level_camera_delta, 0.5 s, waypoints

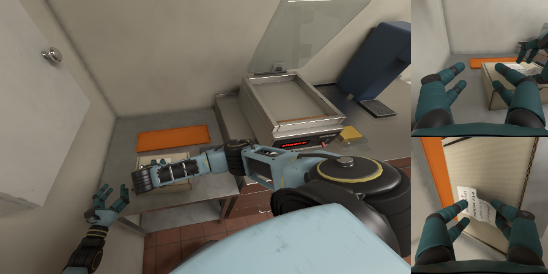R -200 637 322, -5 83 55, 8 55 -83, 38, tips 18 -27 131, 19 27 131, -19 36 130, -19 -27 131. L -357 612 232, 2 5 100, 100 -3 -2, 50, tips 18 33 131, 19 -33 131, -19 -33 131, -19 33 131. Base. Head -31 50. Camera 754, 0 77 64, 100 0 0

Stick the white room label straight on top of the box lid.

R499501508481500498500t500499500i500499500m500491501r500500500 L500500500t500500500i500500500m500499500r500501500 B500500500 E501500
